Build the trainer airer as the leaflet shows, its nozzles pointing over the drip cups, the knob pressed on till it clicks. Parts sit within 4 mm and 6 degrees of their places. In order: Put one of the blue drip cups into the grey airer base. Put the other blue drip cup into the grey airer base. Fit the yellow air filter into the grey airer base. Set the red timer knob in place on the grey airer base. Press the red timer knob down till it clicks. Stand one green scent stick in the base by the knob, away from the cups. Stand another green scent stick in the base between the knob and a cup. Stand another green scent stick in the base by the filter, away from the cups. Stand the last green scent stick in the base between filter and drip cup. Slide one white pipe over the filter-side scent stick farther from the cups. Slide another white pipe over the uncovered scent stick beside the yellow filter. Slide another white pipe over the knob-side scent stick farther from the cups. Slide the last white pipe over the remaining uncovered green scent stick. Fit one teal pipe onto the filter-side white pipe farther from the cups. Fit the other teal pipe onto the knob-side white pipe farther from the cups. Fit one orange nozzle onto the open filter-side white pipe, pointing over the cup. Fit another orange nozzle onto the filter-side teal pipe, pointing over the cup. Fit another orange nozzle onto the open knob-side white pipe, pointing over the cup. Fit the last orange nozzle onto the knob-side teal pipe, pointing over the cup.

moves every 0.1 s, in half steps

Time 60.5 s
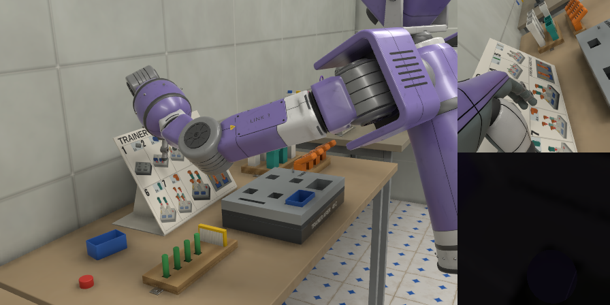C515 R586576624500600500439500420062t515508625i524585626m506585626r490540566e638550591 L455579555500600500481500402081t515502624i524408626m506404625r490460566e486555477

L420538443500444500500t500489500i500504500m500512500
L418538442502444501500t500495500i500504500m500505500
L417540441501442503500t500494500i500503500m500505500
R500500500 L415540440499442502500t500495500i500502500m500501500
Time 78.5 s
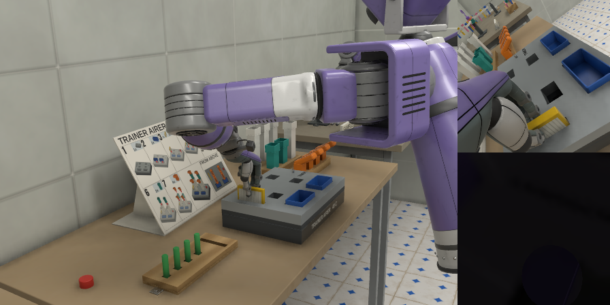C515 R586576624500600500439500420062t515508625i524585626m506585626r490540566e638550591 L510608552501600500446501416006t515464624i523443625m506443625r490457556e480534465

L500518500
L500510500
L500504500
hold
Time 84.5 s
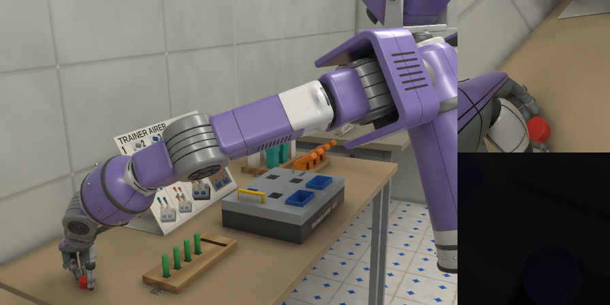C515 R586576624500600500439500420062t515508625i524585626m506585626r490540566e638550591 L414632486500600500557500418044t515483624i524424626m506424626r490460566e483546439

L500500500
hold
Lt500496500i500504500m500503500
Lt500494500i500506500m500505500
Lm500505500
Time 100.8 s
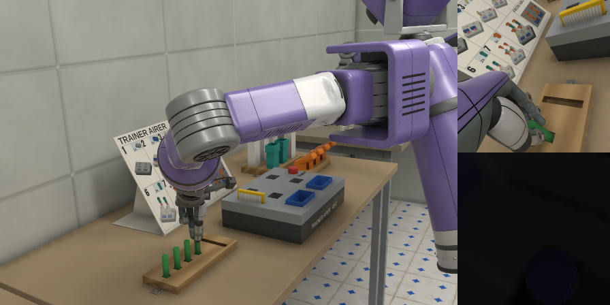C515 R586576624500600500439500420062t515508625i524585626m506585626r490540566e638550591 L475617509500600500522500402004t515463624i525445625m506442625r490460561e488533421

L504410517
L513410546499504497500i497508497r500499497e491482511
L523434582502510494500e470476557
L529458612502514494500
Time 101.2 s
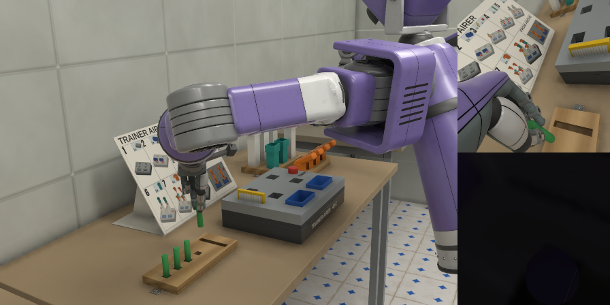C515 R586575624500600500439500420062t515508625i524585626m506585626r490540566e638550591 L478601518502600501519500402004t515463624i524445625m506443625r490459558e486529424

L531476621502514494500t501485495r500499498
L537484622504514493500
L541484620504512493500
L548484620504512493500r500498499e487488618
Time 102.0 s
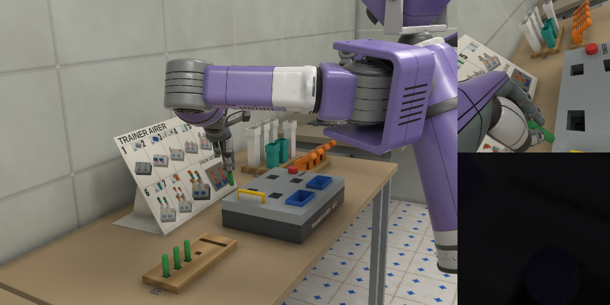C515 R586576624500600500439500420062t515508625i524585626m506585626r490540566e638550591 L498593567512599502499502400004t515463624i524445625m506443625r490457555e480524471

L579482602504514493500
L583484600504514493500e534502598
L587484597504514493500
L581488588505512496500
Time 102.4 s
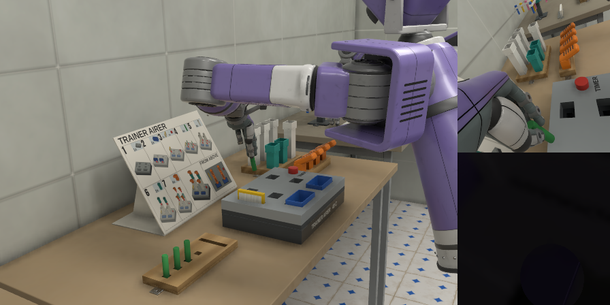C515 R586575624500600500439500420062t515508625i524585626m506585626r490540566e638550591 L515590587517599503489505401004t515463624i524445625m506443625r490457555e487525491

L573498579503510495500
L550514554502508497500
L528540530e523528531
L506554509503500499500e510526514
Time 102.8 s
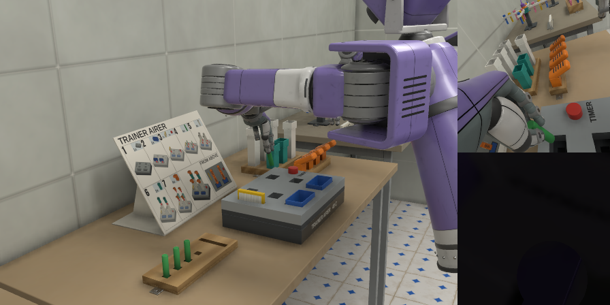C515 R586576624500600500439500420062t515508625i524585626m506585626r490540566e638550591 L527593599519598503483506402004t515463624i524445625m506443625r490457555e495531504

L498554499
L498536499
Lt500485495
hold
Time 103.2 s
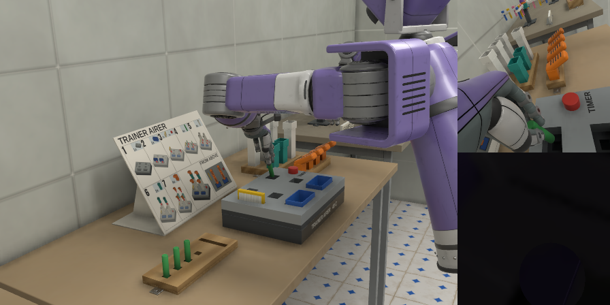C515 R586576624500600500439500420062t515508625i524585626m506585626r490540566e638550591 L526601599520598504484507402004t515463624i524445625m506443625r490457555e495535504

L500500500
hold
L500508500
L503518499502500501500
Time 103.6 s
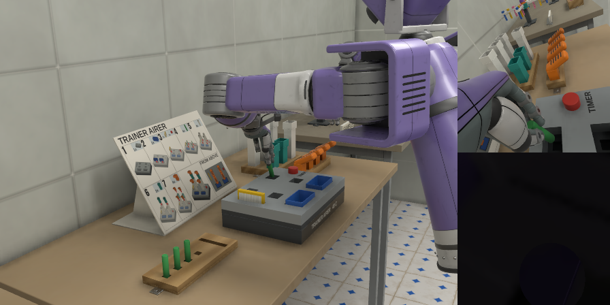C515 R586576624500600500439500420062t515508625i524585626m506585626r490540566e638550591 L526601599519598504484507402004t515463624i524445625m505442625r490457555e495535504

L504528498503502502500
L506530499
L503526499502500501500
L501518498
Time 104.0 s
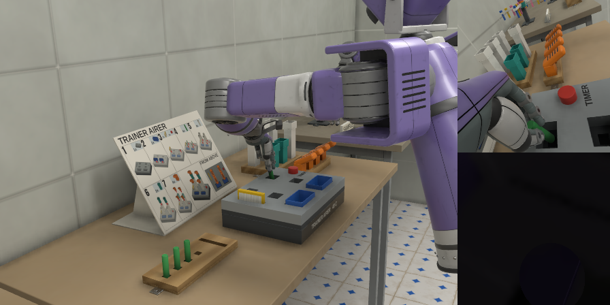C515 R586576624500600500439500420062t515508625i524585626m506585626r490540566e638550591 L527607599518598506483509402004t515463624i524445625m505442625r490457555e496538504

L499512497
L496506499
hold
L497502501501500503500
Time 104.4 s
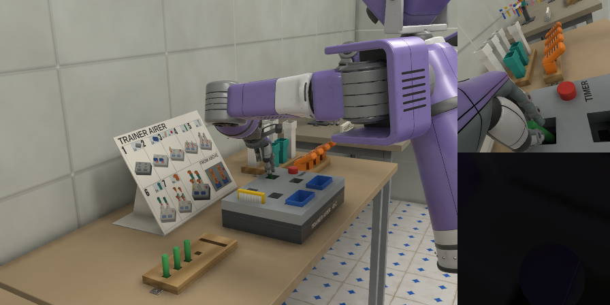C515 R586576624500600500439500420062t515508625i524585626m506585626r490540566e638550591 L527608599518598506483509402004t515463624i524445625m506442625r490457555e496540504

L500500500498500506500
L506500502496500514500
L512502503494500520500e515464524
L517506504495500523500t500485494i499508497e521462530
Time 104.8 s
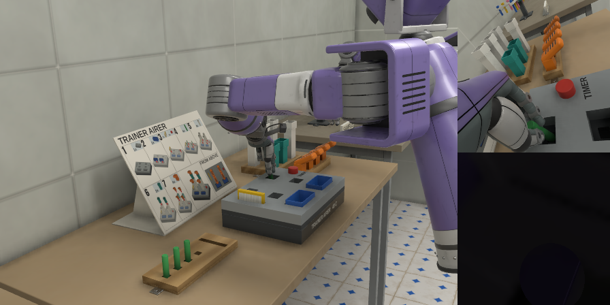C515 R586576624500600500439500420062t515508625i524585626m506585626r490540566e638550591 L528609599510599504483505402004t515463624i524445625m506442625r490457555e498535507

L512508503497500519500
L511510502498500513500
L506510502499500509500
hold
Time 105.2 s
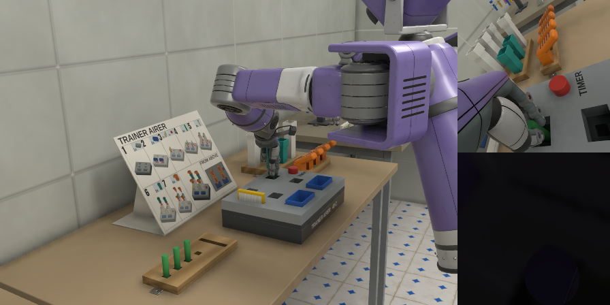C515 R586576624500600500439500420062t515508625i524585626m506585626r490540566e638550591 L529611600499600502482502402003t515463624i525446625m506442625r490457555e501532511

Li498506498m500510495
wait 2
Lt500493498i499503499m500505498
Lt500499500i500500499m499500500
Lt500501500i500499500m500499500
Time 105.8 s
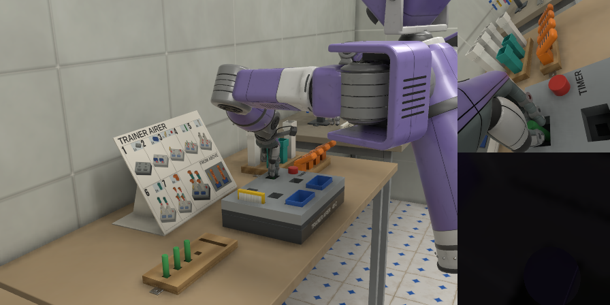C515 R586576624500600500439500420062t515508625i524585626m506585626r490540566e638550591 L529611600499600502482502402005t515464624i525445625m505442626r490457555e501532511

Lt500501500i500498500m500498500
Lt500502500i500498500m500498500
Lt500503500i500497500m500497500
Lt500506500i500491500m500494500r500502504
Li499492500m501496500r500503506
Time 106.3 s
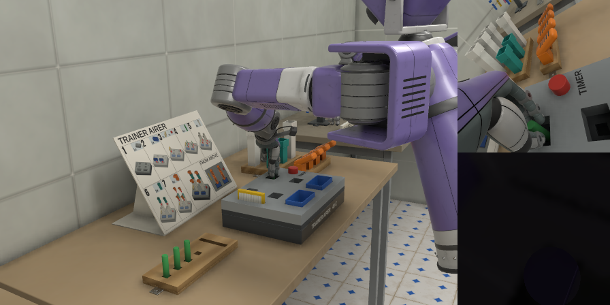C515 R586576624500600500439500420062t515508625i524585626m506585626r490540566e638550591 L529611600499600502482502402013t514467624i525441625m505438626r490457556e501532511

Lr500502507
Lr500501506
Lr500500505
hold
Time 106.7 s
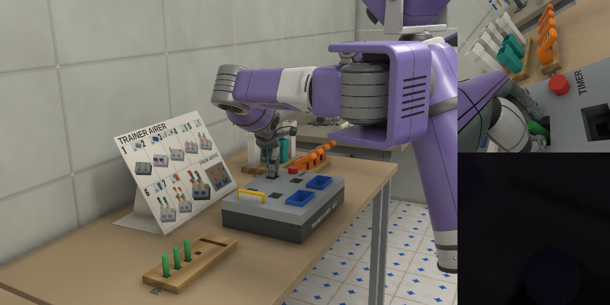C515 R586576624500600500439500420062t515508625i524585626m506585626r490540566e638550591 L529611600499600502482502402020t514471624i524435625m506435626r490460564e501532511

L501488498
L501466498
L490442489498498499500
L472428470498496499500
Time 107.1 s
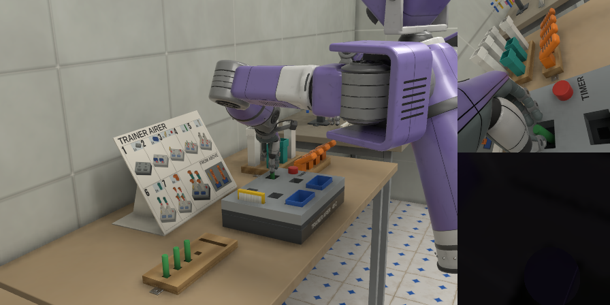C515 R586576624500600500439500420062t515508625i524585626m506585626r490540566e638550591 L529605599499600502483501401021t514471624i524435625m506435626r490459566e499529510

L445440445500494500500e454450439
L424476422500490500500
L414506408498488499500
L410518401498486499500
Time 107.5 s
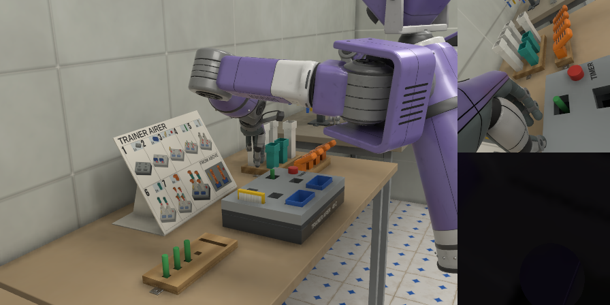C515 R586576624500600500439500420062t515508625i524585626m506585626r490540566e638550591 L515598585499600502489501401021t514471624i524435625m506435626r490459566e489523494

L411518399498488499500e457498398
L417518400498488499500e466498399
L419516397498488499500e472504393
L425520391498486499500e479508386
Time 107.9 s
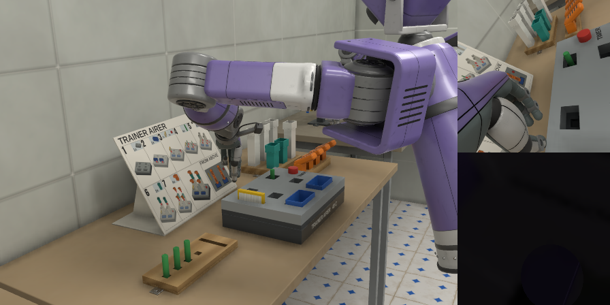C515 R586576624500600499439500420062t515508625i524585626m506585626r490540566e638550591 L497602564499600501498501400021t514471624i524435625m506435626r490459566e481523472

L431514390500486500500e488504390
L435520384498486499500
L443520382498488499500e506526377
L448514382500488500500
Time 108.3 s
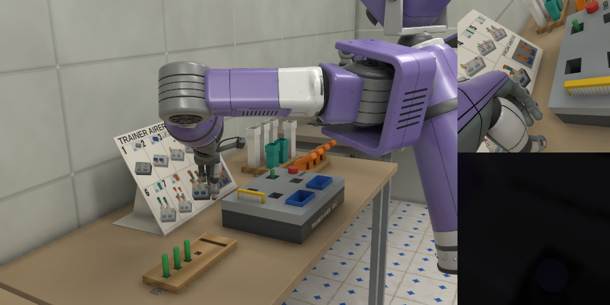C515 R586576624500600500439500420062t515508625i524585626m506585626r490540566e638550591 L484605541500600501508501400021t514471624i524435625m506435626r490459566e480526448

L451518377497488501500
L457518376498488499500
L459516380498488499500
L461518384498488499500
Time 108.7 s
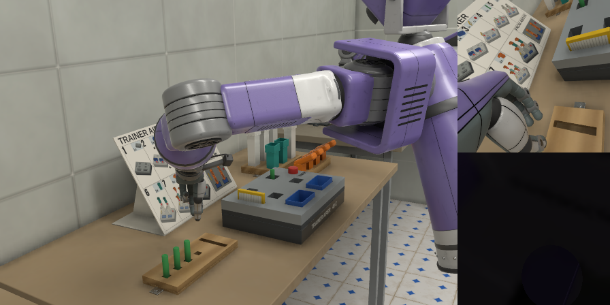C515 R586576624500600500439500420062t515508625i524585626m506585626r490540566e638550591 L474608515500600501517501401021t514471624i524435625m506435626r490459566e487530423

L469524408498490499500
L479538441
L489548473499496502500
L495548492499498502500
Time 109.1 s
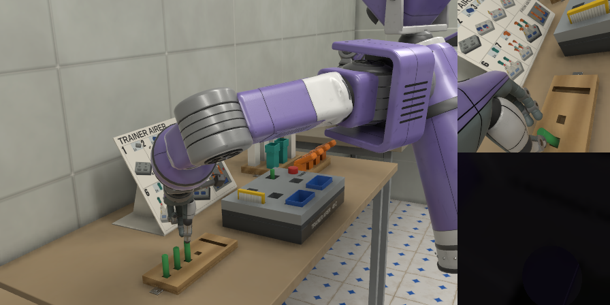C515 R586576624500600500439500420062t515508625i524585626m506585626r490540566e638550591 L470615501500600500522500402021t514471624i524435625m506435626r490459566e492532415

L501536498
L500518500
hold
hold
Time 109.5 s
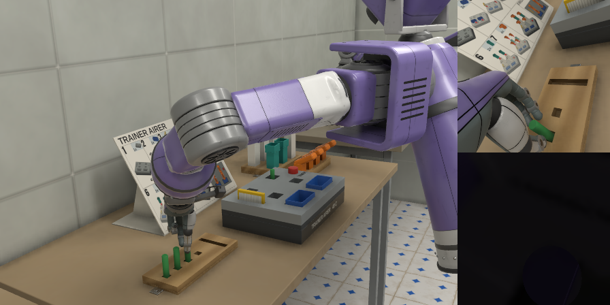C515 R586576624500600500439500420062t515508625i524585626m506585626r490540566e638550591 L469620501500600500522500402021t514471624i524435625m506435626r490459566e490532417

hold
Lt501496500i500504500m500506499
hold
Li500504500m500505500
Lt500497500i500505500m500504500
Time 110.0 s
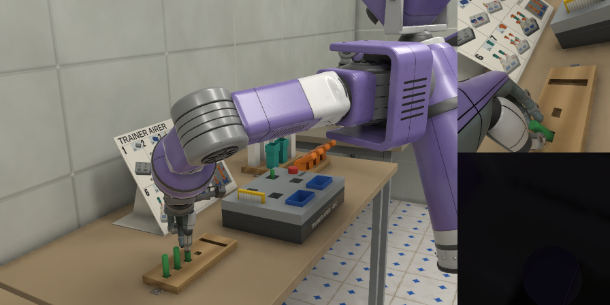C515 R586576624500600500439500420062t515508625i524585626m506585626r490540566e638550591 L470620501500600500522500402012t515467624i524439625m506441625r490459566e490532417

Lt500497500m500504500
Lt500497500i500505500m500505500
Lt500501500i500501500m500505500
Lt500498499i499502499m500501499
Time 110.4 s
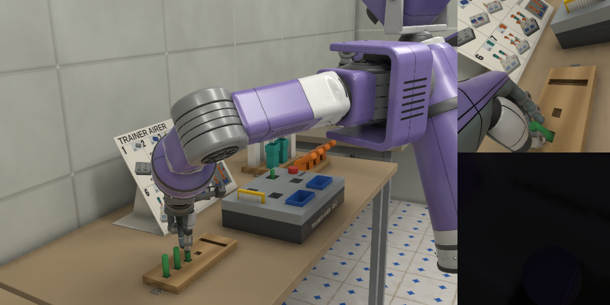C515 R586576624500600500439500420062t515508625i524585626m506585626r490540566e638550591 L469620501500600500522500402008t515467624i524443626m506445626r490459566e490532417

Lt501490497i499504498m500502498r500500498
Lt501486496i499505498m500503498r500500497
L500488500
L500466500i499506498m499505498r500500497
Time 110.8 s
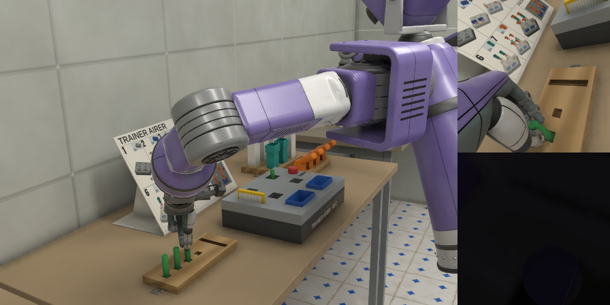C515 R586576624500600500439500420062t515508625i524585626m506585626r490540566e638550591 L470619501500600500522500402006t515464624i524443625m507444625r490459563e491532416

L502432504r500500497
L507402512501502498500m499506497
L524394530499504497500i498507498r500500497
L547404557501508496500t502487496i498508498
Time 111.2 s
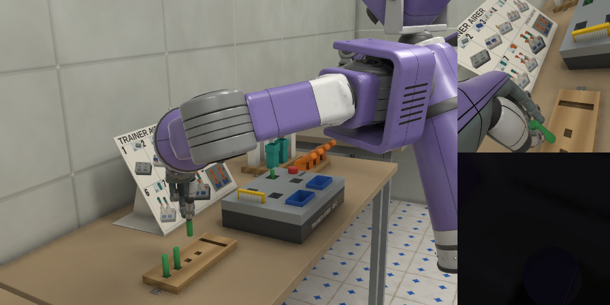C515 R586576624500600500439500420062t515508625i524585626m506585626r490540566e638550591 L473600505501600500520500402005t515464624i524443625m506446624r490459560e494531411

L567432580501510496500t502485495i498509497m500505497r500499497
L578458596503512495500
L583478600503512492500t502485495i498510496m500506497r500499498
L585484603503514492500r500499498
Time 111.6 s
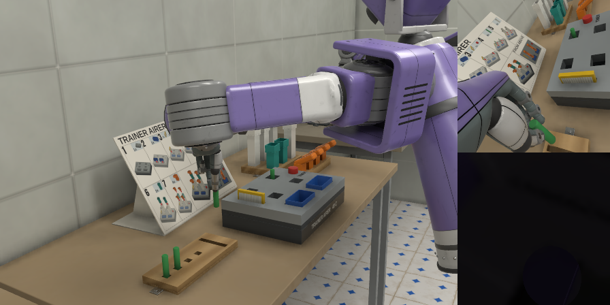C515 R586576624500600500439500420062t515508625i524585626m506585626r490540566e638550591 L489591524505600501512501401004t515463624i524443625m506446624r490458557e486529424

L585486603504514493500e461478608
L587486604504514493500e468480618
L584484602503512495500e477482616
L588484603504514493500
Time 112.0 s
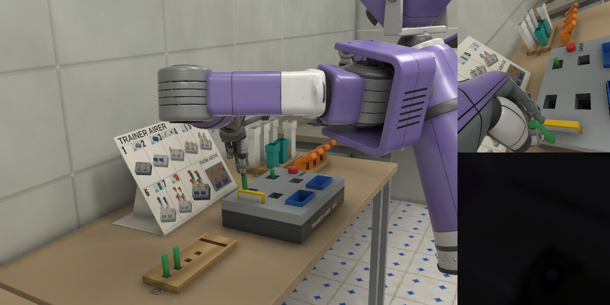C515 R586576624500600500439500420062t515508625i524585626m506585626r490540566e638550591 L507588546509600503503502400004t515463624i525443625m506446624r490457556e480525447

L585484603504514493500
L584484602504512493500
L585484601504512493500e516494618
L586484602504514493500e527496620
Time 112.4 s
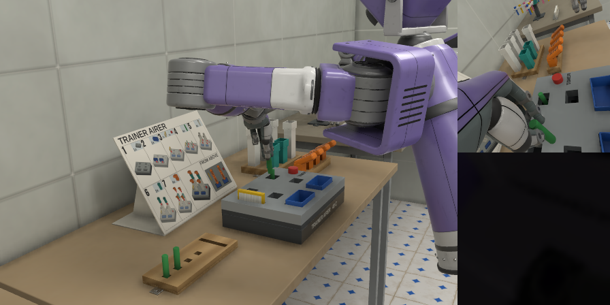C515 R586575624500600500439500420062t515508625i524585626m506585626r490540566e638550591 L525585567514599504493505400004t515463624i525443625m506446624r490457556e481524472

L584486602503514495500e534498616
L581492598503512495500e542504608
L568506583503510495500e540512588
L551526562503508495500e534522565
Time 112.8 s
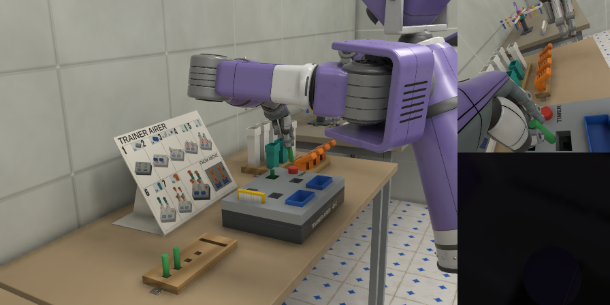C515 R586576624500600500439500420062t515508625i524585626m506585626r490540566e638550591 L541585585518598503485506401004t515463624i525443625m506446624r490457556e489524495

L528552535
L509558515
L502562504503500499500
L500558500
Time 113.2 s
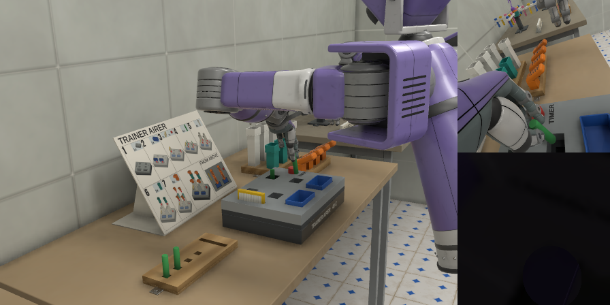C515 R586576624500600500439500420062t515508625i524585626m506585626r490540566e638550591 L544597589520598504484508402004t515463624i525443625m506446624r490457556e492532500

L498542499i497511496m500505498r500499500
hold
L500504500
hold
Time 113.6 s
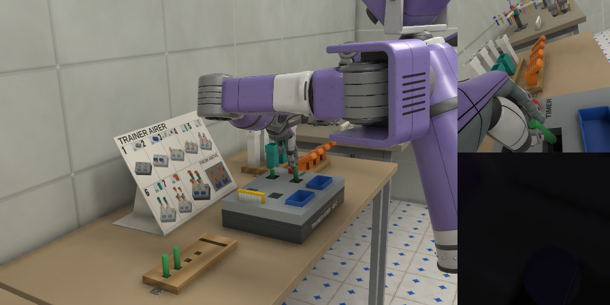C515 R586576624500600500439500420062t515508625i524585626m506585626r490540566e638550591 L544600589519598505484508402004t515463624i524443626m506446624r490457556e493535500

hold
L498512499501500498500
L498524499504500498500
L497532498505500496500e499520494
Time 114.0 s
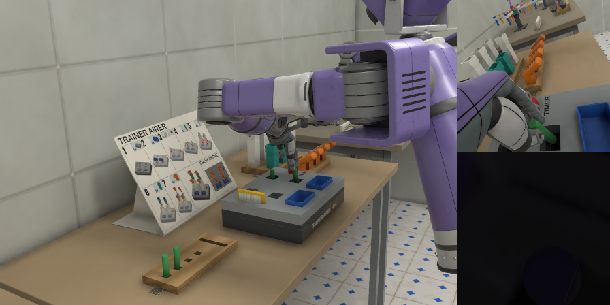C515 R586576624500600500439500420062t515508625i524585626m506585626r490540566e638550591 L544604588521598506484510402004t515463624i524443626m506446625r490457556e493537500

L498528499507500497500
L498524499
L498516499
L497508501
